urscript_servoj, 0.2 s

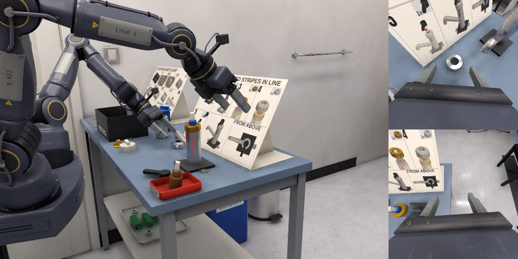R joints 6 16 5 88 -8 35 155, 604 -263 225, 66 18 -73, 32 -94 6, 72. L joints 47 31 53 126 64 -13 66, 494 151 57, 63 -39 -67, -52 -85 0, 82. Torso joints 461. Base. Camera 320 -995 377, 23 94 -26, 97 -24 -4
servoj([0.1077, 0.2821, 0.0791, 1.5366, -0.1321, 0.6051, 2.6974]) # right
rq_move(89) # right
servoj([0.8187, 0.5343, 0.9171, 2.1934, 1.1205, -0.2278, 1.1595]) # left
rq_move(64) # left
set_torso([0.461])
set_base([0.000, 0.000, 0.0000])

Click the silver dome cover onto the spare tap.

servoj([0.1419, 0.2665, 0.0582, 1.5740, -0.0878, 0.4768, 2.7348]) # right
set_base([0.000, 0.000, -0.0003])
